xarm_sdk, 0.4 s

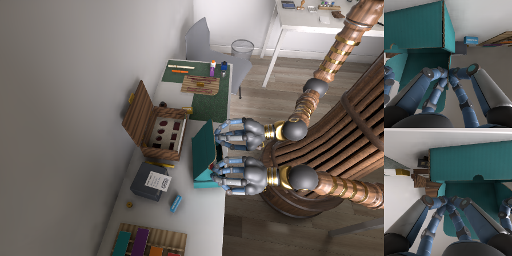R 696 43 130, 91 -25 -34, 42 62 67, 3, tips 0 -13 180, 8 0 179, -4 9 180, -18 0 178. L 748 201 136, 89 -31 -33, 2 75 -67, 6, tips 0 15 175, 10 0 177, 0 -11 176, -11 2 176. Base. Camera 858 462 831, -7 -57 -82, -99 15 -2
right.set_servo_cartesian([696.3, 42.8, 129.8, 117.1, 41.5, 93.7])
right.set_gripper_position(12)
right.move_thumb(0.0, -13.0, 179.6)
right.move_index(8.1, 0.1, 179.2)
right.move_middle(-4.2, 9.3, 180.4)
right.move_ring(-18.5, 0.1, 178.1)
left.set_servo_cartesian([747.5, 200.8, 136.4, -116.2, 42.0, -127.7])
left.set_gripper_position(27)
left.move_thumb(0.0, 14.9, 174.7)
left.move_index(9.9, -0.4, 177.2)
left.move_middle(0.3, -11.0, 175.9)
left.move_ring(-11.4, 1.6, 176.3)
base.move(0.0, 0.0, 0.0)

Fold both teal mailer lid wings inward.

right.set_servo_cartesian([687.6, 43.9, 113.6, 117.2, 41.5, 94.2])
right.set_gripper_position(0)
right.move_thumb(0.0, -9.5, 178.6)
right.move_index(8.1, -0.9, 179.2)
right.move_middle(-3.2, 8.4, 179.2)
right.move_ring(-15.6, -0.1, 178.9)
left.set_servo_cartesian([738.2, 204.6, 114.1, -117.6, 41.6, -129.4])
left.set_gripper_position(0)
left.move_thumb(0.5, 10.8, 172.3)
left.move_index(-11.9, 1.2, 162.3)
left.move_middle(0.0, 7.9, 163.6)
left.move_ring(5.0, -9.7, 166.1)
